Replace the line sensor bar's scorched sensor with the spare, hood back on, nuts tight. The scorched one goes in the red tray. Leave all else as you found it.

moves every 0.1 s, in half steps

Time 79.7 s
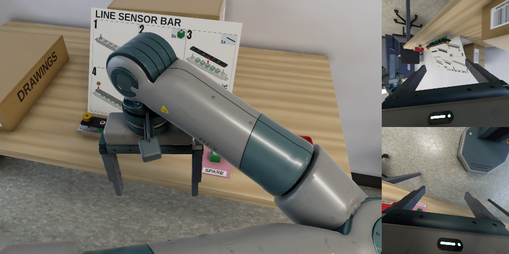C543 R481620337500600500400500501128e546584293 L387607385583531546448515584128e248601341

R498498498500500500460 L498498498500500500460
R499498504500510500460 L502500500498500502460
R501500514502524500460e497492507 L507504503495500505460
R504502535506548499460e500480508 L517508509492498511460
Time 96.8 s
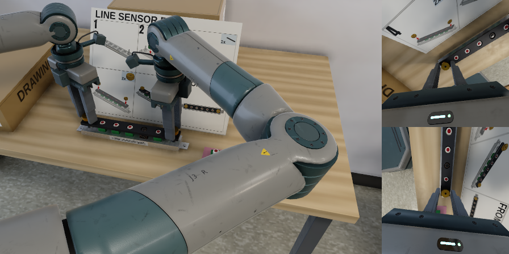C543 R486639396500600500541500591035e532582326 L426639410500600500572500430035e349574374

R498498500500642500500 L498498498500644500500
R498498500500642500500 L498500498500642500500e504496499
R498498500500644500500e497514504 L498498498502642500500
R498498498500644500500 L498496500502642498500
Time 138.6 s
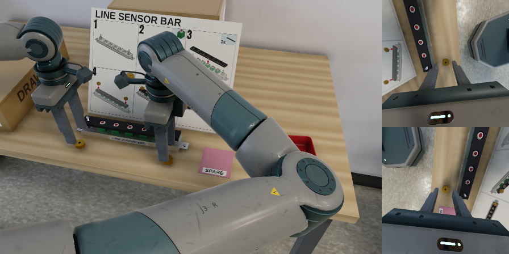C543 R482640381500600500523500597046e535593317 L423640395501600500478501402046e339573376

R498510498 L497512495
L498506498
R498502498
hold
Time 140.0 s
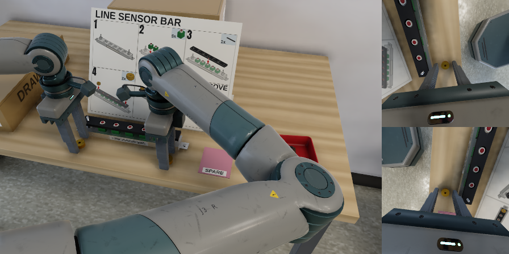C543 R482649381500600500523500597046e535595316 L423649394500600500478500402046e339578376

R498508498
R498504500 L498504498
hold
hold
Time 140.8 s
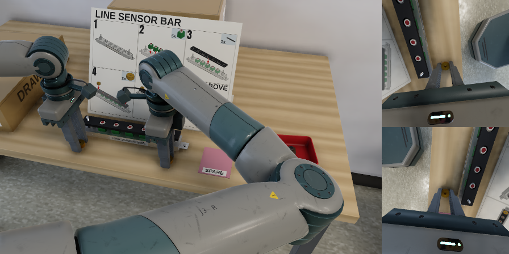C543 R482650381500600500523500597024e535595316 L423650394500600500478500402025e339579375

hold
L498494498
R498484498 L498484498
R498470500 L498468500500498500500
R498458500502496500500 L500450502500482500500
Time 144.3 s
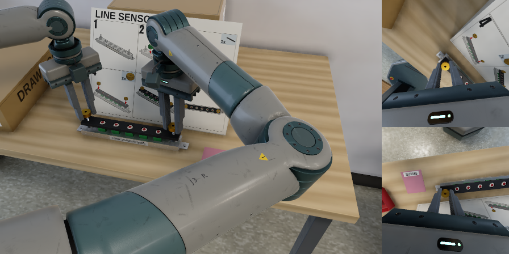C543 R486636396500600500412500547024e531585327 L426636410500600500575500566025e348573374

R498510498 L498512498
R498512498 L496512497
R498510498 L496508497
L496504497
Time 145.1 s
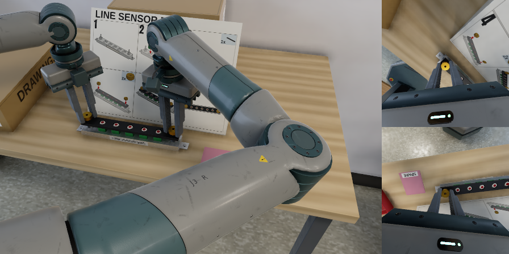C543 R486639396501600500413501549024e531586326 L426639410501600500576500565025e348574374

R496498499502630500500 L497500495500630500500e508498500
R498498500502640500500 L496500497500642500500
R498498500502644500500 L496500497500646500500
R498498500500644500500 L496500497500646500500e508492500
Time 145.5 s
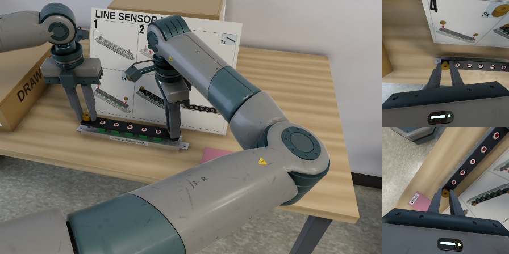C543 R486639396500600500478500598024e531587326 L426639410501600500599499487025e348574374

R498498500500644500500 L498500498502646500500
R498498500502644500500 L498500498502646500500
R498498500502644500500 L498500498502646500500
R498498500500644500500e498504500 L498500498500646500500
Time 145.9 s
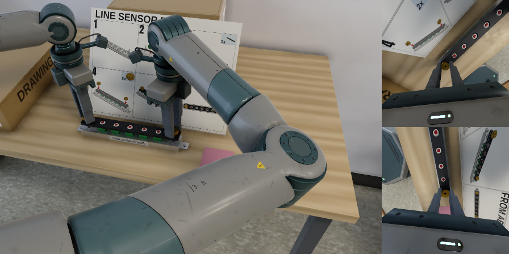C543 R486639396500600500559500581024e530589327 L426639410501600500555500417025e348573374

R498498498500644500500 L498500498502646500500
R498498498500644500500 L498500498502646500500
R498498498500646500500 L499500496502646500500e506496499
R498498498500646500500 L499498496500646500500
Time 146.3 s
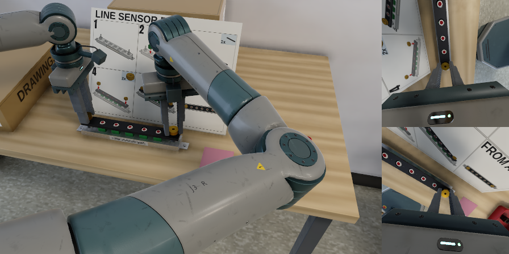C543 R486639396500600500600500509024e530590326 L426639410500600500473500404025e348572374

R498498498500644500500 L499498496500646500500
R498498498500644500500 L499498496500644500500
R498498498500644500500 L499498496500644500500e507500497
R498498498500644500500e493514505 L499498496500644500500
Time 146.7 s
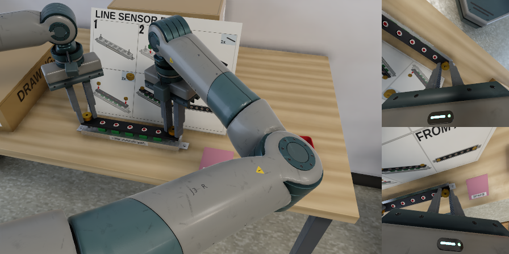C543 R486639396500600500572500430024e530591326 L426639410500600500409500457025e348572374

R498498498500644500500 L499498496500646500500e508494500
R496498497500644500500e493518507 L499498496500646500500
R496498497500646500500 L499498496500646500500
R496498497500638500500 L499498496500636500500
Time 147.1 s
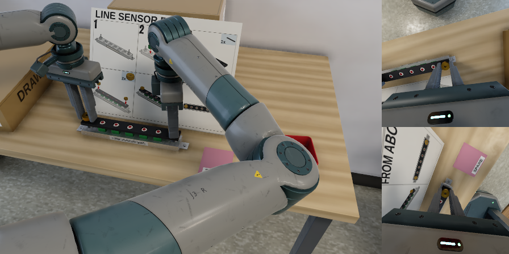C543 R486639396500600500495500400024e529594326 L426639410500600500409500541025e348570374

R496498497500598500500 L499498496500598500500
hold
hold
hold
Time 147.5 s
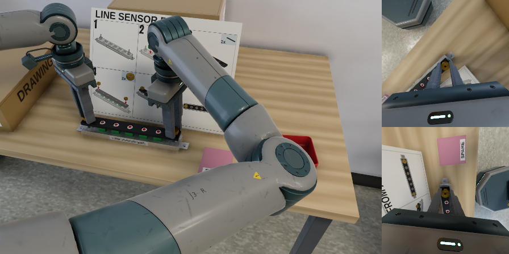C543 R486639396500600500454501411024e529595327 L426639410500600500434500575025e349570374

hold
hold
R496498497500488500511e502490502 L497498495500488500510
R496498497500470500500e506478501 L497498495500470500500
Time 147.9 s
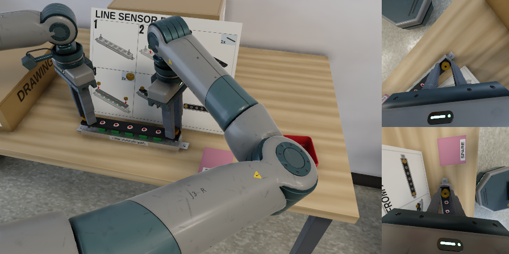C543 R486639396500600500456500410035e529594327 L426639410500600500432500573035e348570374

R496498499500432500500e510464500 L496498497500432500500
R498496500500398500500e510462500 L498498498500396500500
R500496498500372500500 L498498498500372500500
R500496498500362500500 L498498498500362500500
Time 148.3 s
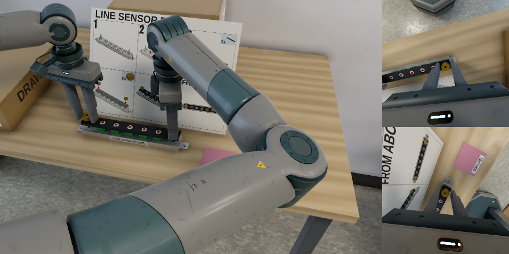C543 R486639396500600500514500401035e531588326 L426639410500600500402500522035e348571374

R498498498500360500500 L498496498500360500500e507506497
R498498498500360500500 L498498500500360500500
R498498498500358500500 L498498500500360500500e506500499
R498498498500358500500 L498500498500358500500
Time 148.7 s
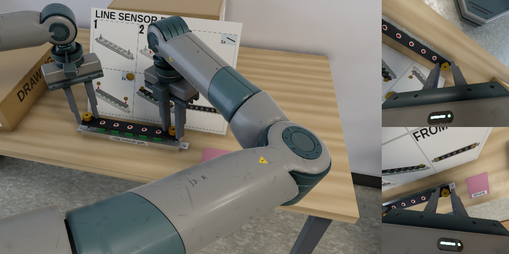C543 R486639396500600500583500444035e531586326 L426639410500600500418500443035e348572374

R498496500500358500500 L498496498500358500500
R498494500500360500500e502490500 L498494498500358500500
R498496498500360500500 L496496497500358500500
R498498498500358500500 L496498497500358500500e506500499
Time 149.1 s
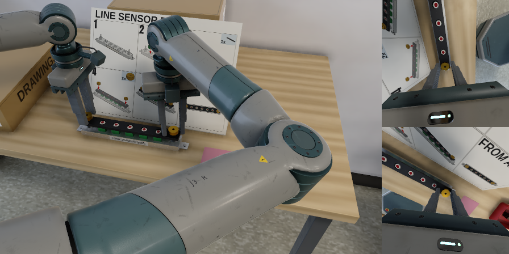C543 R486639396500600500597500524035e531586326 L426639410500600500488500401035e348572374

R498498498500358500500 L498498498500358500500
R498498498500358500500 L498498498500360500500
R498496498500360500500e500488502 L498498498500360500500
R498496498500358500500 L498498498500360500500
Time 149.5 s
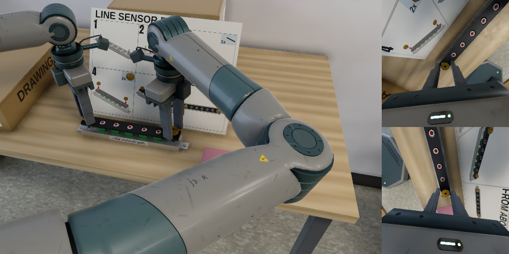C543 R486639396500600500547500588035e532585326 L426639410500600500565500424035e348572374

R498496498500358500500 L498496498500358500500
R498498498500358500500 L498498498500358500500e509504498
R498498500500360500500 L498498498500358500500
R498498500500360500500 L498498498500358498500
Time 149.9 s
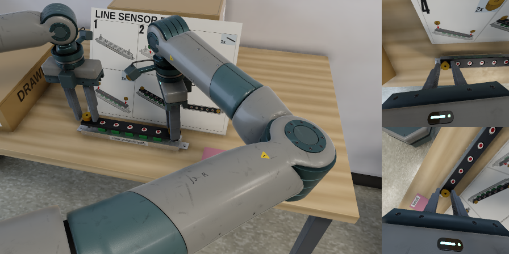C543 R486639396500600500466500594035e532583326 L426639410500600500600500498035e349573374

R498498498500358500500 L498498498500358498500
R498496498500366500500 L496498499500366498500e504504501
R498496498500404500500e497496506 L496498497500406500500
L498496500500450500500
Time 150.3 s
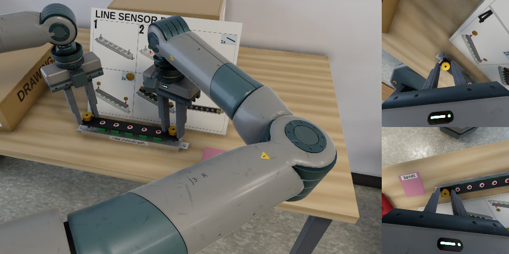C543 R486639396500600500413500550035e532583326 L426639410500600500578500563035e348574374

L498496498
hold
hold
hold
R498498498500512500465 L498498498500512500465
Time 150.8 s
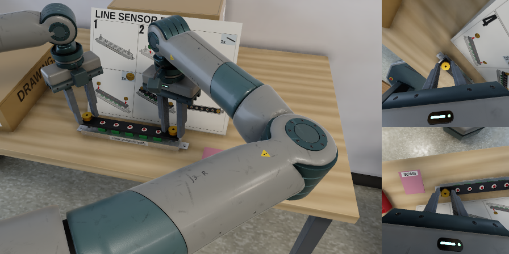C543 R486639396500600500412500547035e532582326 L426639410500600500575500566035e348573374

R498498498500528500500 L498498498500530500500
R498498498500566500500 L498498498500568500500
R498498498500602500500 L496498497500602500500
R498498498500628500500 L496498497500628500500
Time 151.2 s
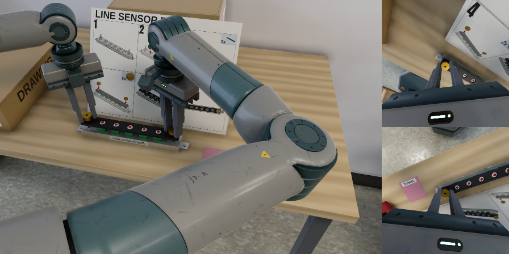C543 R486639396500600500431500573024e532583326 L426639410500600500593500538025e348573374

R498498498500638500500 L496498497500638500500
R498498498500640500500 L498498498500640500500
R498498498500642500500 L498498498500640500500e507498497
R498498498500642500500 L498498498500642500500
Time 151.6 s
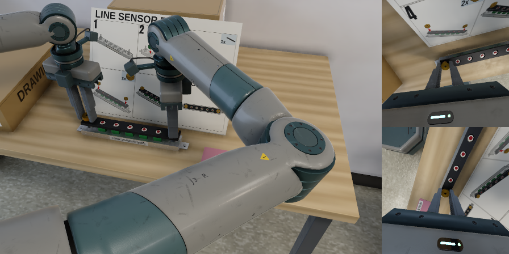C543 R486639396500600500506500600024e532584326 L426639410500600500591500458025e348573374

R498498498500642500500 L498498498500642500500
R498498498500642500500 L498498498500642500500e506494499
R498498498500642500500e497510506 L498498498500642500500
R498498498500642500500 L498498498500642500500
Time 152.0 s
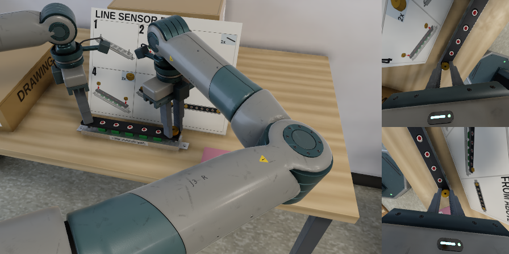C543 R486639396500600500579500562024e531586326 L426639410500600500530500404025e348572374

R498498498500640500500 L499498496500642500500
R498498498500640500500 L499498496500640500500
R496498497500642500500 L499498496500640500500
R496498497500642500500 L499498496500642500500e505500497
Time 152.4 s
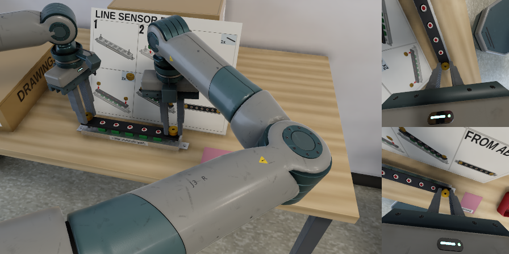C543 R486639396500600500599500483024e531586326 L426639410500600500449500414025e349572374

R496498497500642500500 L499498496500642500500
R496498497500642500500 L499498496500642500500
R496498497500642500500 L499498496500642500500
R496498497500640500500 L499498496500642500500e502500498
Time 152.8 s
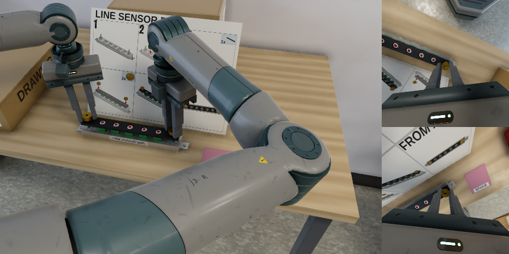C543 R486639396500600500562500421024e531586326 L426639410500600500405500470025e349572374

R496498497500640500500 L499498496500642500500
R496498497500640500500e497514504 L499498496500642500500
R496498497500634500500 L497498495500634500500
R496498497500596500500 L497498495500596500500
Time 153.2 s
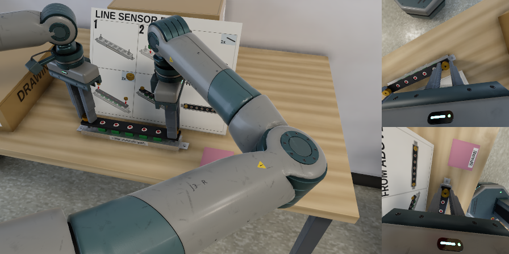C543 R486639396500600500474500403024e531589326 L426639410500600500419500559025e348571374

hold
R496498497500518500500
hold
hold
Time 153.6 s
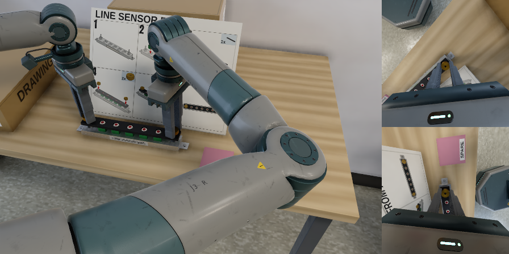C543 R486639396500600500453500412024e530589326 L426639410500600500434500575025e348571374

hold
L498498498500500500500
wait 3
R496498497500478500511 L496498497500480500510
R496498499500454500500 L497498495500456500500
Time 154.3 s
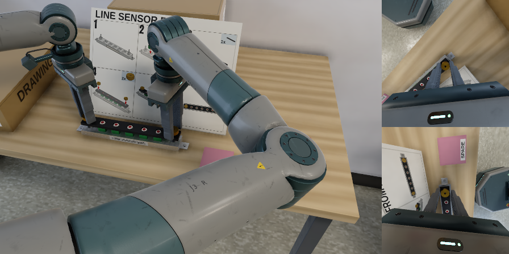C543 R485639396500600500458500409035e530589326 L426639410500600500430500572035e348572374

R498496500500418500500e508464500 L497498495500418500500
R498496500500388500500e511454498 L496498497500388500500
R500496498502368500500 L498498498500368500500
R498498498502360500500 L498496498500360500500e507502497
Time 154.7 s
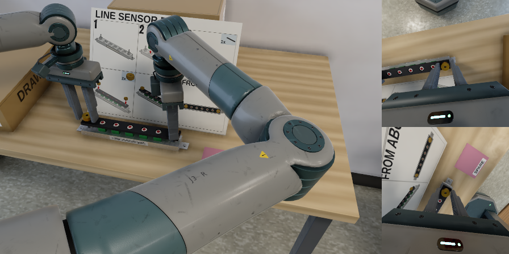C543 R485639396500600500522500402035e532583326 L426639410500600500401500515035e348572374

R498498498500358500500 L498498498500358500500
R498498498500358500500 L498498498500358500500
R498496498500358500500 L498498498500358500500e505506497
R498496498500358500500 L498498498500358500500
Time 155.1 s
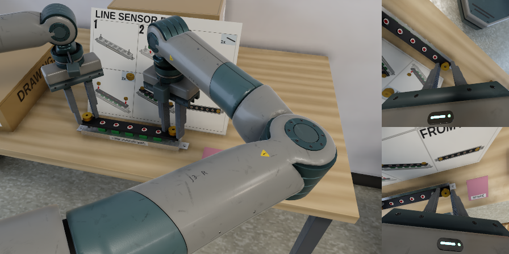C543 R485639396500600500587500451035e532582326 L426639410500600500423500436035e348573374

R498496498500358500500 L498498498500356500500
R498498500500358500500e500492502 L498498498500356500500e504502499
R498498500500358500500 L498498498500358500500
R498498500500358500500 L496496499500358500500
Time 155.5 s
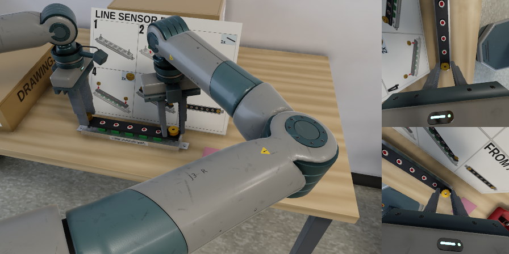C543 R486639396500600500594500533035e532581326 L426639410500600500497500400035e349573374

R498496498500358500500 L496498497500358500500
R498496498500358500500 L498498498500358500500
R498496498500356500500 L498498498500358500500e505506497
R498498498500356500500 L498498498500358500500
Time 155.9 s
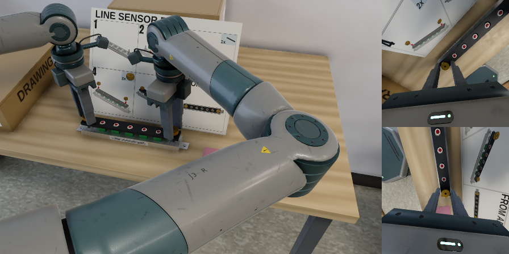C543 R486639396500600500538500593035e532581326 L426639410500600500573500431035e349575374

R498498498500358500500 L498498498500356500500
R498498498500358500500 L498498498500356500500
R498498500500358500500 L498498498500358498500e504508499
R498496500500358500500 L498498498500358500500
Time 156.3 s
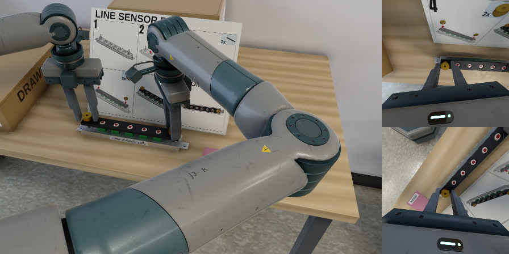C543 R486639396500600500456500590035e532580326 L426639410500600500600500509035e349576374

R498496498500358500500 L496498497500358500500
R498498498500358500500 L498498498500358500500e507508497
R498498498500358500500e499494504 L498498500500358500500
R498498498500358500500 L498496500500358500500
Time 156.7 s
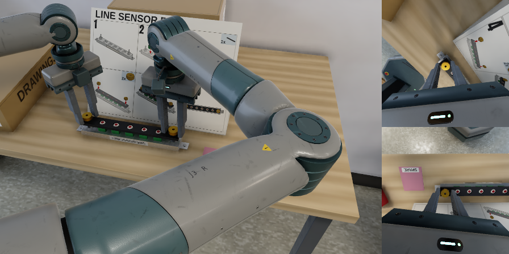C543 R485639396500600500404500527035e533579326 L426639410500600500560500580035e349577373

R498496498500360500500 L498496498500360500500
R498496498500394500500 L498498498502394500500
R498498498500440498500
L498498498
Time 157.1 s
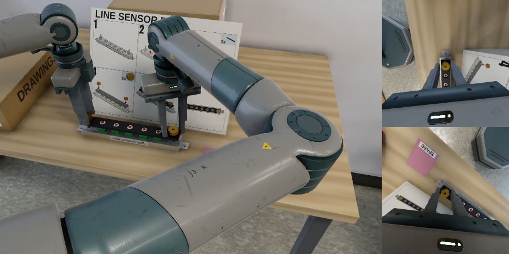C543 R486639396500600500404500473035e533578326 L426639410500600500509500600035e350579373

R498498500 L498498498500494498500
hold
hold
hold
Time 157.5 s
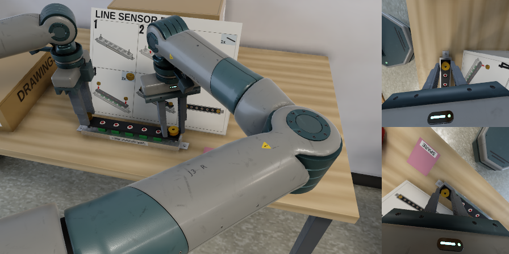C543 R485639396500600500405500470035e533579326 L426639410500600500506500600035e349579373

R498496498500520500465 L496498497500520500465e504490501
R498496498500544500500 L496498497500544500500
R496498497500582500500 L497496495500582500500
R496498497500612500500 L497496495500612500500
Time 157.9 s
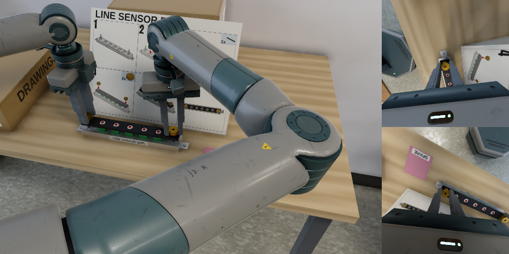C543 R486639396500600500400500501024e533579326 L426639410500600500536500593025e349578374

R496498497500632500500 L496496497500632500500
R496498497500638500500 L496496497500640500500e506490499
R496498497500642500500 L496496497502644500500
R496498497500642500500 L496498497502644500500
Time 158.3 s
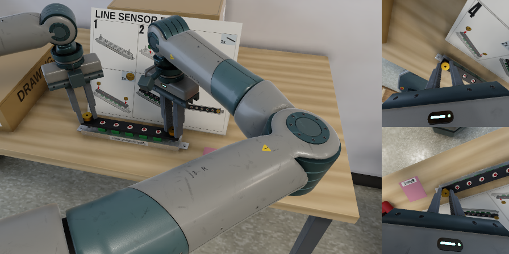C543 R486639396500600500432500574024e532580326 L426639410500600500593500537025e349577374

R496498497500642500500e500500500 L498498498502644500500
R496498497500642500500 L498498498500642500500
R496498497500642500500 L498498498500642500500e508486500
R496498497500642500500 L498498498500642500500
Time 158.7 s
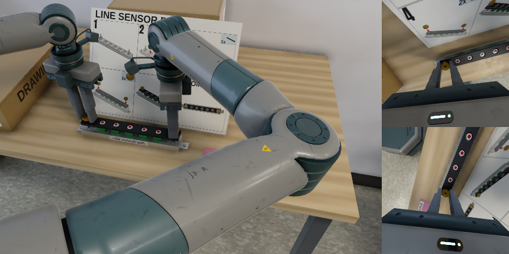C543 R486639396500600500510500600024e532580326 L426639410500600500589500455025e348576374

R496498497500642500500 L498498498500644500500
R496498497500644500500 L498498498500644500500
R496498497500644500500 L498498498500642500500
R496498499500642500500 L498498498502642500500e506494499
